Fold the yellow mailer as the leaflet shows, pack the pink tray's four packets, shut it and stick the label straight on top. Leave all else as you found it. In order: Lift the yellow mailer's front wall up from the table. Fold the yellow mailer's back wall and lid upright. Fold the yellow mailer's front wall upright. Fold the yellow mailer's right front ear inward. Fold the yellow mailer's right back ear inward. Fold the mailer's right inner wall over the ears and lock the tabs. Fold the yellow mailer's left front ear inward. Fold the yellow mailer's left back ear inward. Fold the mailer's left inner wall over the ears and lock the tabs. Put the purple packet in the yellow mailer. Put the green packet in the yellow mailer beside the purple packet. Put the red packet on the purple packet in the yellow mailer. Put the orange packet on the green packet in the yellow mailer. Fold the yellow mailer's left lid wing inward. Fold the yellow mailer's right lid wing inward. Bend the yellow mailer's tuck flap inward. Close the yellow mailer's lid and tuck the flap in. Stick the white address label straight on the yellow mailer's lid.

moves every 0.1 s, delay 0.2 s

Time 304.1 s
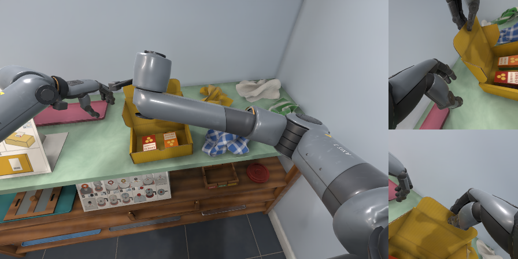C548 R466583378492589544483455588000t516540623i524554624m506554625r487555622e558579316 L423602372510598518450520416048t516485624i526422625m506421625r485421621e379571259

R501518497526501506500e512518489
R500525500526501506500e507517489
R499531504526500506500t504525489m500489495r501493497e502516490
R499535507524500505500e497514492
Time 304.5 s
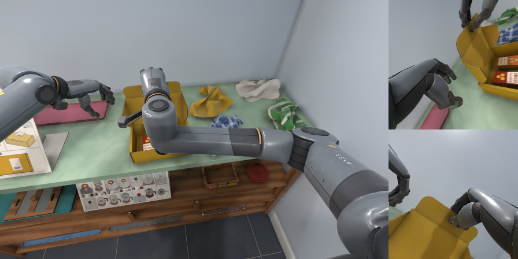C547 R467584377486564576488423563000t516541623i524556625m506555626r487557622e565585312 L422602372510598518450521416048t516485624i526422625m506421625r485421621e378572260

R498534508522500505500e491512495
R498530508519500505500r500496498
R499526507515500504500
R499517504508500502500
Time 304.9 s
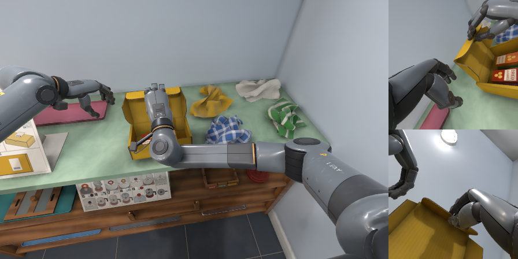C548 R466595379482528594495404528000t516540624i524554624m506555626r487554621e563591308 L423602372510598518450520416048t516485624i526422625m506421625r485421621e379571259

R499511502502500500500t504526488i499487495m500489495r500498499
hold
hold
hold
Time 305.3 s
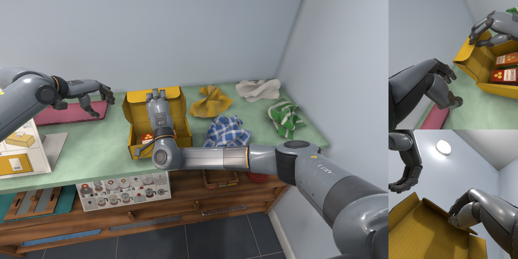C547 R466598380482518597496402518000t516540624i524555624m506556626r487555621e560593308 L422602372510598518450521416048t516485624i526422625m506421625r485421621e378571259

hold
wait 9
R501501497493500499500t502514495i499493498m500494498r500499500
R502495492488500498500t500499500i500499500m500499500r500499500
R502492490486500497500i500501500m500501500r500501500
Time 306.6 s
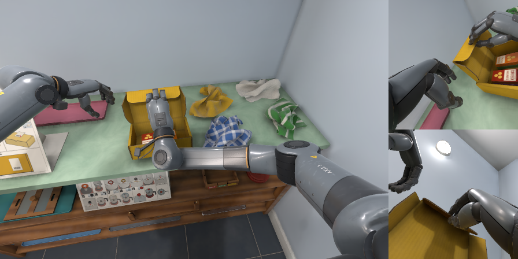C547 R466598380482519596496402519000t516540624i524555624m506556626r487555621e560593308 L422602372510598518450521416048t516485624i526422625m506421625r485421621e378571259

R502489490485500497500t500499500i500502500m500502500r500502500
R502487489486500497500t500499500i500502500m500503500r500503500
R503485488486500497500t500498500i500503500m500503500r500503500e509495501
R504484484487500497500t500492499i501508499m500508499r499508500
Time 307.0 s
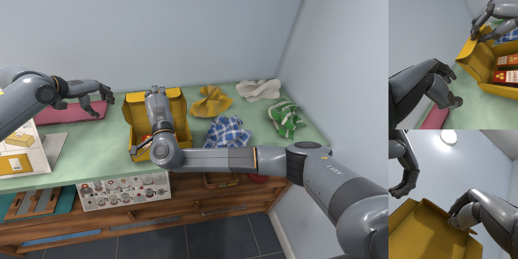C548 R467594375482538591493408538003t516538624i524557625m506558626r487557621e565592307 L422602372510598518450520416048t516485624i526422625m506421625r485421621e378571259

R505483479489500497500t501487500i501513500m500511499r499508499
R507485478491500498500t501483500i502517500m500513499r499512500
R511488481492499498500t501484500i501515500m500513499r499514500
R527493490489495496500i501508500m500509500e533489495
